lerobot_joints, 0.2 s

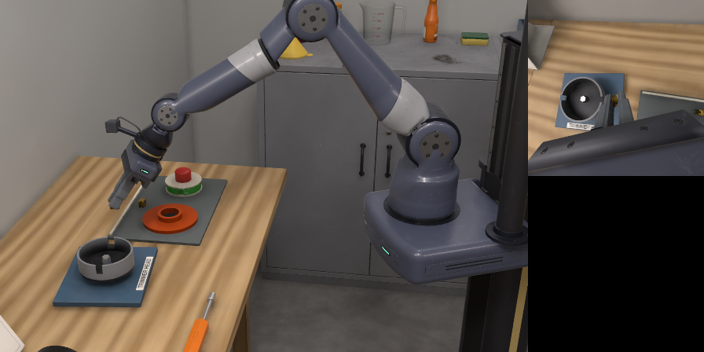R joints 10 48 72 13 26 -21, 709 -94 128, 58 -1 -82, 2 -100 2, 10. Torso joints 532. Base. Camera 731 1311 864, -21 -87 -45, -97 24 -2
{"j1.pos": 10.2, "j2.pos": 47.9, "j3.pos": 71.8, "j4.pos": 12.6, "j5.pos": 26.0, "j6.pos": -21.2, "grip.pos": 10, "t1.pos": 531.8, "forward.pos": 0.0, "left.pos": 0.0, "turn_left.pos": 0.0}

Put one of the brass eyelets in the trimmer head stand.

{"j1.pos": 6.5, "j2.pos": 48.2, "j3.pos": 72.7, "j4.pos": -1.4, "j5.pos": 22.6, "j6.pos": 1.7, "grip.pos": 0, "t1.pos": 531.8, "forward.pos": 0.0, "left.pos": -0.2, "turn_left.pos": 0.0}
